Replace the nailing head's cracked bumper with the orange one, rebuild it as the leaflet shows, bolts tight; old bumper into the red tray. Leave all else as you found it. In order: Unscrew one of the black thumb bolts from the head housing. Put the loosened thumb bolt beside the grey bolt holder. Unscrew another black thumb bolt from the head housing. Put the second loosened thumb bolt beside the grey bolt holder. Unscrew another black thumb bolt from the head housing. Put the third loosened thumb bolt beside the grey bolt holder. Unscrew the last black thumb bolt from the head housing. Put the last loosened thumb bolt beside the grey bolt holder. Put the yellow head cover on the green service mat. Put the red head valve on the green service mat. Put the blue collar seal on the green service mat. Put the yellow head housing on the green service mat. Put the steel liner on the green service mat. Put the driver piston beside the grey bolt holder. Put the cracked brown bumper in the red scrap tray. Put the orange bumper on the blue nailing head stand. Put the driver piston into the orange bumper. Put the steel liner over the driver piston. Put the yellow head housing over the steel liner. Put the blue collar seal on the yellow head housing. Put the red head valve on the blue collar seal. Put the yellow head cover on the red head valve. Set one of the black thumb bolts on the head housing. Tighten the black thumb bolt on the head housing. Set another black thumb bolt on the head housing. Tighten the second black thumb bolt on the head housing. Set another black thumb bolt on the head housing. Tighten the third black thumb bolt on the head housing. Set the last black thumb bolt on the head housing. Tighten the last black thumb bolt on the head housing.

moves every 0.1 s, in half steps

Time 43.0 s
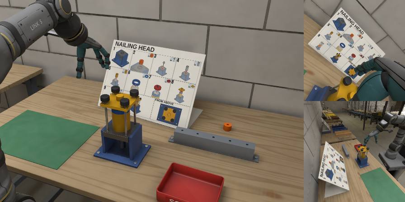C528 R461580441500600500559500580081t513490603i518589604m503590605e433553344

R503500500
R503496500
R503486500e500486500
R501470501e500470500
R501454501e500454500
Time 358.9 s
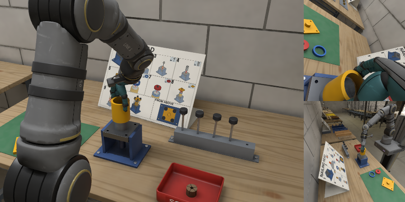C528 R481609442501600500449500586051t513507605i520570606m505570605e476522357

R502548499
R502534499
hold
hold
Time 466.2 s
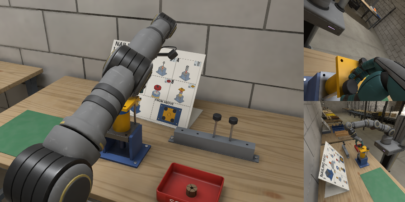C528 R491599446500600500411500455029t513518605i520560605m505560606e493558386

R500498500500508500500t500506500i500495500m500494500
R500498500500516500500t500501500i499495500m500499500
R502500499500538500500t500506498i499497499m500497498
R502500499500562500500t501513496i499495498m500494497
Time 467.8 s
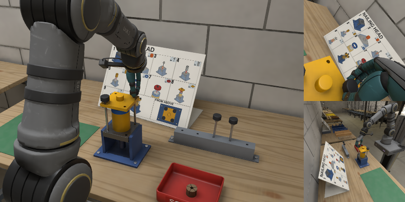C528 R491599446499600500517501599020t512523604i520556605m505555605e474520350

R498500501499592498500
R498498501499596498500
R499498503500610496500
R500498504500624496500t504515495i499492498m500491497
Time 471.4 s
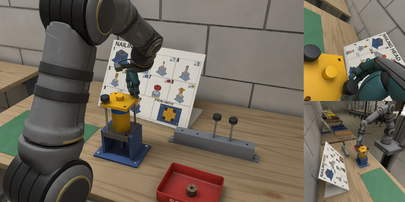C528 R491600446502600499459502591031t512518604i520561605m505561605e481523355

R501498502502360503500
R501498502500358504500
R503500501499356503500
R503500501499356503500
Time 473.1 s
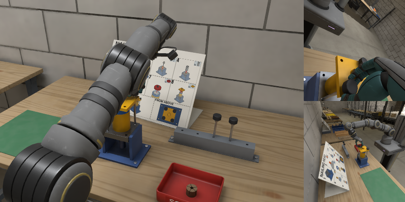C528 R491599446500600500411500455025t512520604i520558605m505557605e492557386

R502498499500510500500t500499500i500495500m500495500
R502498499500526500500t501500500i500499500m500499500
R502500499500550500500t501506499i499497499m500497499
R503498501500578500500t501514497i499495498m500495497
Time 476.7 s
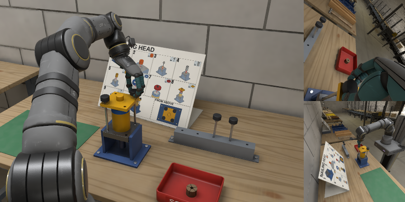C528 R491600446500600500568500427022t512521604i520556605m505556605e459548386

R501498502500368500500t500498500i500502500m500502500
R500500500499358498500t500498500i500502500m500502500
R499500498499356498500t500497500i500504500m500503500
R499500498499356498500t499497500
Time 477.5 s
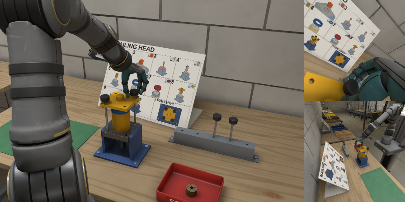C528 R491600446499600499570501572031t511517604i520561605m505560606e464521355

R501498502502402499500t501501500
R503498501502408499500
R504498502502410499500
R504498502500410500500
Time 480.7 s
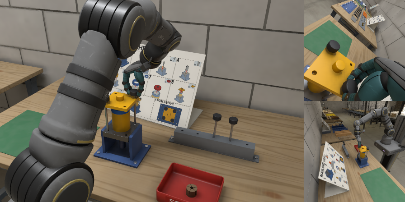C528 R491600446500600500427500568020t511522604i521555605m506555605e490529363

R500498500500636500500
R500500500500632500500
R500500500500618500500
R500500500502602499500
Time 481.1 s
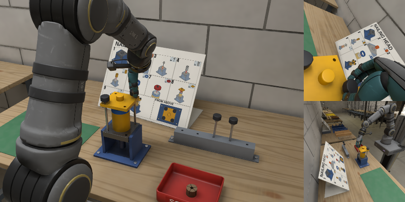C528 R491600446500600499495501600021t511522604i520556605m506555605e477521352

R498498501502592499500
R498498501500588500500
R498500501500586500500
R498500501499588498500e449506520
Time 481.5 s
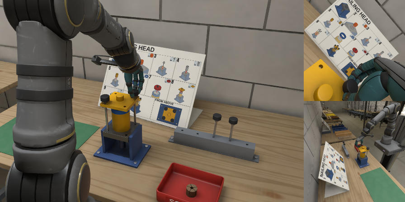C528 R491600446498600500546501589020t511523604i520556605m506556605e469520351

R499498503500600496500t504515496
R499498503500616496500
R501498502500628496500
R501498502500634496500
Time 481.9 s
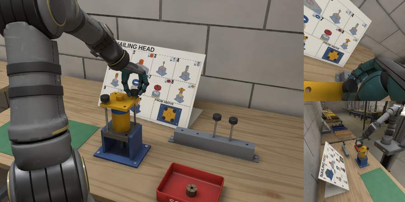C528 R491600446499600500592501540021t512522604i520556605m506555605e460523359

R501498502498636497500
R499498503498636497500
R499498503499636498500
R499498503499634498500
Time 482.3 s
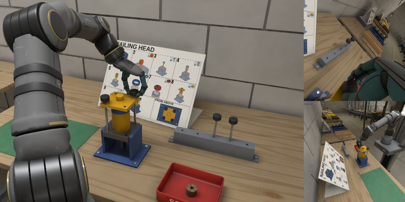C528 R491600446500600501592501461021t512522604i520556605m505555605e454535375

R501498502497620499500
R501500502497602499500
R501500502498566501500
R500498500498534501500t505516496i499492498
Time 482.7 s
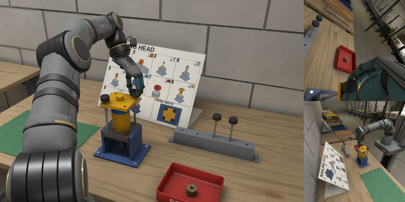C528 R491600446500600501557501418021t511523604i520556605m505556605e461551388

hold
hold
hold
R503498501499486498500t503509498i499495499m500495499
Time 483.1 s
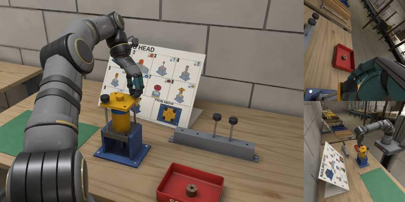C528 R491600446500600500555500417021t512523604i520556605m505556605e462553389

R503498501499468498500t500502500i500499500m500499500
R503498501500430500500t500499500i500501500m500501500
R503498501500394500500t500499500i500502500m500502500
R501498502500368500500t500498500i500502500m500502500
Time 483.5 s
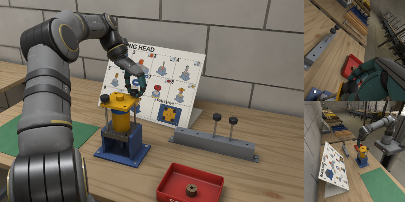C528 R492600447499600501585501447025t512520605i520558605m505558605e456544383

R499500498499358498500t500498500i500503500m500502500
R499500498499356498500t499497500i500503500m500503500
R499500498499356498500
R497500499500356500500
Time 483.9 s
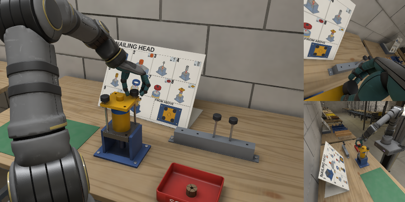C528 R492600446499600500596501529031t512517605i520561606m505561605e456527365

R497498499500360500500
R499498498500374500500t501500500
R500498500502390499500
R503498501502402499500
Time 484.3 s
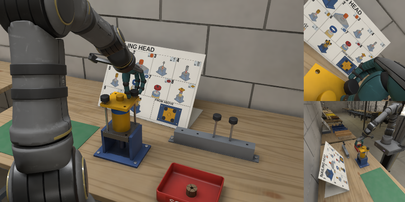C528 R491600446499600499552501585031t512517605i520561606m505561605e465520353

R503498501502408499500
R506496501502412499500
R504498502500412500500
R502498503501404502500
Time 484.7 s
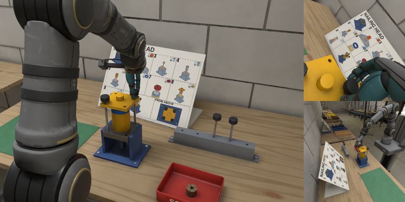C528 R491600446501600499502501600031t513517605i520561606m505561605e473520351

R499498503501388502500
R500496504502374503500
R500496504502364503500
R500498504500360504500
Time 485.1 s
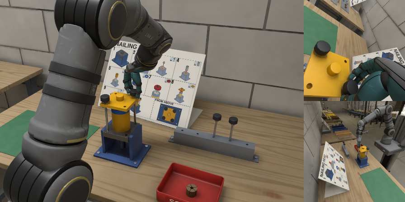C528 R491600446501600500435501576031t513517605i520561606m505561605e483525358

R501498502499358503500
R503500501499356503500
R503500498499356503500
R503502498499366503500
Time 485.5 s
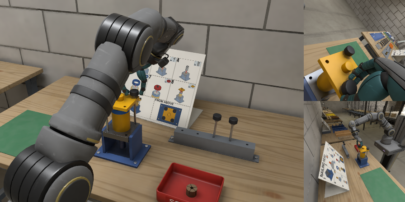C528 R491599446500600501400500501031t513517605i520561606m505561605e493539373

R503502498498384501500
R503502498498414501500
R501500497498450501500
R501500497
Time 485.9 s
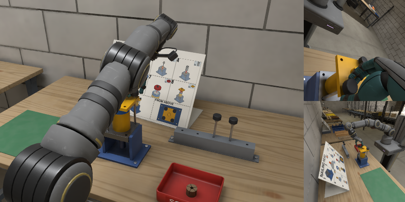C528 R491600446500600500410500456031t513517605i520561606m505561605e492556386

hold
hold
hold
Rt500506500i500494500m500495500
R502498499500502500500
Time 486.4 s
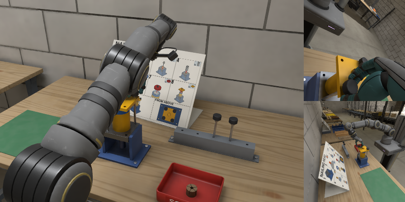C528 R491600446500600500411500455029t513518605i520560606m505560605e491557386

R502498499500508500500t500506500i500494500m500494500
R502498499500516500500t500501500i500498500m500494500
R502500499500538500500t501507498i499495499m500497499
R502500499500562500500t502520494i498490497m500492496
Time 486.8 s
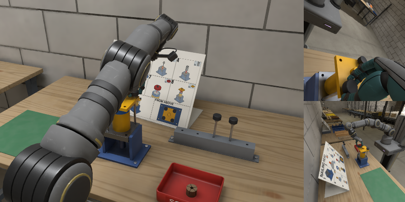C528 R491600446500600500407500463023t512521605i521556606m505556606e492554384

R502500499500592500500t504529489i497485495m499488494
R500498500500612500500t504532486i497483494m499485493
R500498500500624500500
R500498500500628500500m500487494e456402412
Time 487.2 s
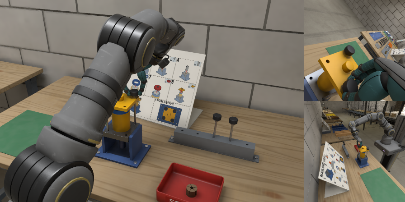C528 R491600446500600500403500523019t512523604i520555606m505555605e494538371

R500498500500630500500
R498498501502630499500
R500498500502630499500
R498500501502626499500
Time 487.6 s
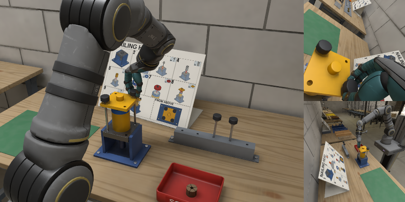C528 R491600446500600500447500585019t512523604i520555606m506555605e483524358

R500500500500616500500
R500500500500602500500
R498500501500592500500
R498500501499588498500
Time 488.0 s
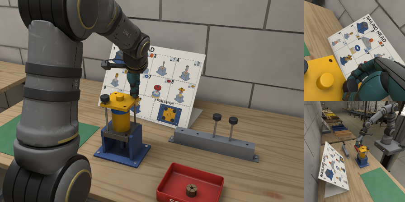C528 R491600446499600500510500600019t511524604i520555606m506555605e473520351

R498500501499586498500
R499500503499590498500
R499500503499602498500t507530487m499485494
R501498502500616496500
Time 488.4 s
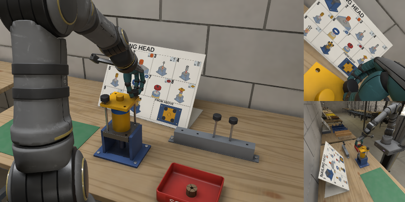C528 R491600446498600500560502580019t511524604i520555606m506556605e465520353

R502498503499626494500
R501498502499626494500
R499498503498612497500
R499498503499592498500
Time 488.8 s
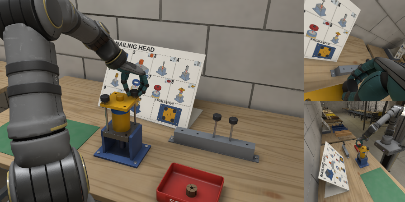C528 R491600446499600501598501520019t512523604i520555606m505555605e457527364

R499498503499570498500
R501498502499556498500
R501498502497548499500
R501498502497546499500
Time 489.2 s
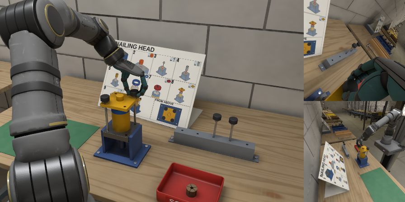C528 R491600446499600501598501481019t512523604i520555606m505555605e454533373

R501500502497544499500
R501500502499544498500
R501498502499544498500
R501498502499544498500
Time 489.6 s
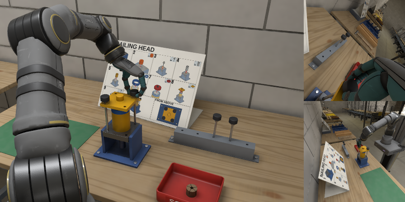C528 R491600446500600501590500456019t512523604i520555606m505555605e454539379

R501498502497544499500
R501500502498544501500
R503500501498544501500
R503498501498544501500
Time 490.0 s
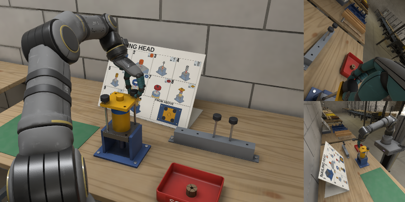C528 R491600446500600501575501434019t511523604i520555606m505555605e457545384

R503498501497544499500
R503498501497542499500
R502500499500528500500
R502500499500514500500
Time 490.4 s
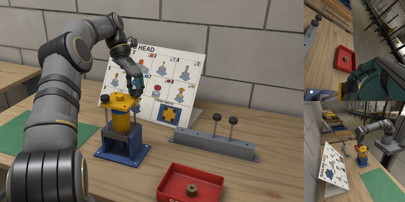C528 R491600446500600500558500419019t509524604i520555605m506556605e461552389

Rt511530487m499485493
hold
hold
R500498500498488501500t508522492i498488496m499489495
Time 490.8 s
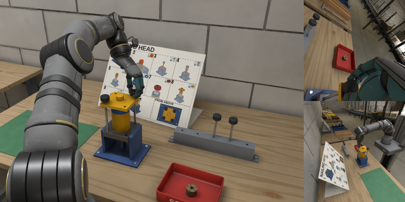C528 R491600446500600500556500417019t509524604i520555605m505556605e462553389

R500498500500470500500t502507499i499497499m500497499
R500498500500434500500t500499500i500501500m500501500
R502498499500402500500t499499500i500501500m501501500
R502498499500378500500t499499500i500501500m501502500
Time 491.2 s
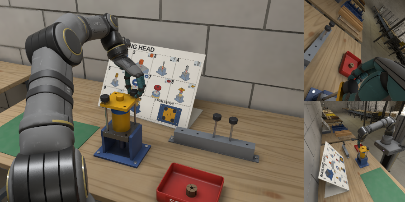C528 R491600446500600500579500438023t510521605i520557606m505558606e456544383

R502498499500370500500t499498500i500502500m500502500
R499498498500368500500t500495500i500505500m500505500
R499500498500366500500t502495500i500504500m500504500
R499500498500366500500t503497500m500501500
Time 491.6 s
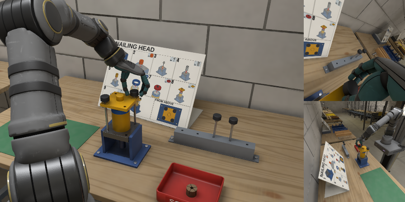C528 R491600446500600500599500511032t510517605i520561606m505562606e455528367

R500500500500370500500t502500500
R500498500500386500500t501501500
R503498501502408499500
R503496501503442501500t501501500
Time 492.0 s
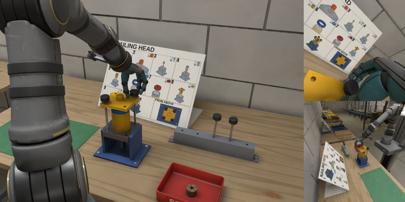C528 R491600446500600499568500573032t512517605i520561606m505561605e463521355

hold
hold
R502500499500498500500
hold
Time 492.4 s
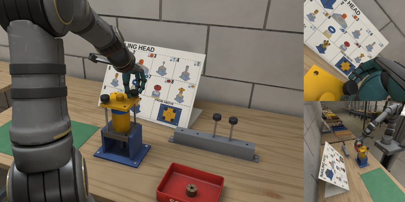C528 R491600446500600500559500581031t512517605i520561606m505561605e465520353

hold
Rt500503500i500496500m500497500
Rt500506500i500494500m500495500
R503500501500502500500i500493500m500494500
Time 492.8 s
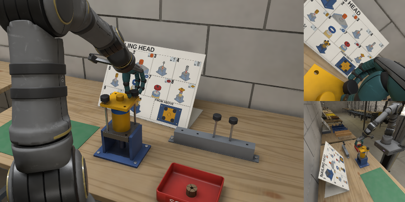C528 R491600446500600500558500581026t513519605i520558606m505559606e465520353

R503500501500504500500t500505500i500493500m500494500
R503500501500508500500t500502499i500498499m500499499
R502500499500514500500t501514496i499493497m500494497
R502500499498526501500t503526491i498488496m499489495
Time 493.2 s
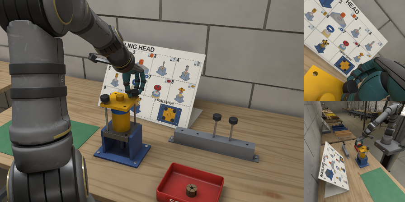C528 R491600446500600500562500579022t512521605i521555605m505556605e464520354

R502500499500536500500t504532486i497484494m499485493
R503498501500544500500
R503498501500546500500t506531487i497484494m499484493
R504498500500538500500
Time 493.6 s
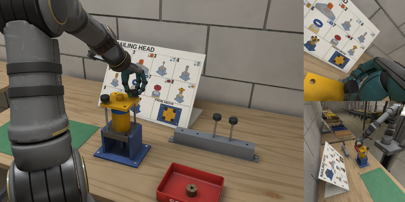C528 R491600447500600500578500562019t508523604i520554605m505556605e461522357

R503498498500528500500t509531487
R503498498500520500500
R503500498500518500500t512531487
R503498498500516500500
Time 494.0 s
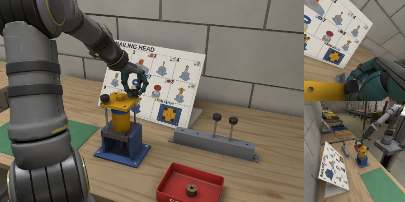C528 R491600447500600500586500550018t507524604i521553605m504556605e460523359

R502498499500500500500
Rt513531486
hold
hold
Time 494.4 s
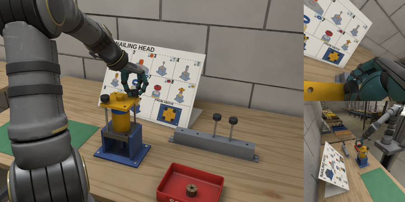C528 R491600447500600500586500551018t508524604i521553605m504556605e460523359

Rt513531486
Rt513530487
Rt507515496i498493498m500492497
R502500499500500500500t499500500i500501500m500500501
R502500499500498500500t500499500m500501500
Rt500499500i500502500m500502500
Rt501499500i500502500
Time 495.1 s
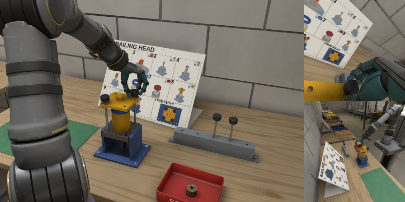C528 R491600446500600500586500552023t507521604i521556605m504558605e460523359

R502498499t501497500i500503500m500503500
R503492501t503492500i499508500m500507500
R503484501t504493500i499507500m501506500
R503474501t504496500m501503500
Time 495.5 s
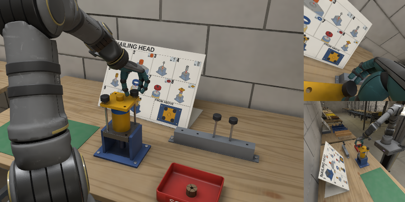C528 R491598447500600500586500552036t510515604i521563605m504564606e460523358

R502464499
R502468499t502501500
hold
hold
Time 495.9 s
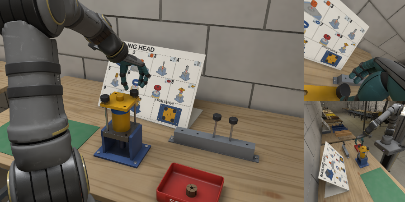C528 R491594446500600500586500552036t512515604i520564605m505564606e461522357

hold
R504498500t500499500
R522496501500492500500t500497500i500502500m501502500
R545494500500482500500
R583494500501466502500
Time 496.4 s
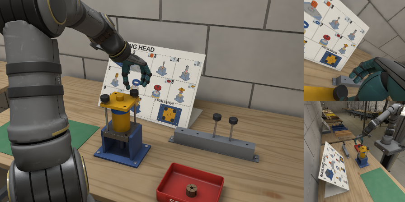C528 R494593447501600500583500555039t512513604i520565605m506565606e462522356

R610498499499452503500
R632514500501444502500
R639532500500440500500
R641550499502440499500
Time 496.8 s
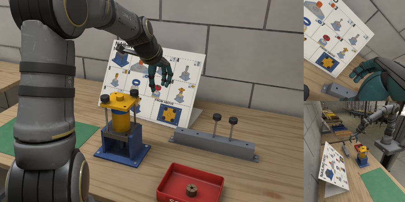C528 R514595447499600499563501578041t512512604i520566605m506566606e471522357

R639558500502440499500
R639562500502440499500
R637564499503442501500
R632562500503442501500
